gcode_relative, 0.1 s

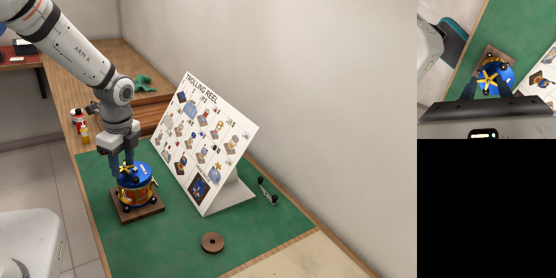R 321 263 946, 0 0 -100, 63 78 0, 45. Base. Camera 365 -365 1450, 23 80 -55, 97 -23 7

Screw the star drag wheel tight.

G91 G1 X-0.3 Y1.0 Z0.0 A0.0 B0.0 C-11.6 S35.5
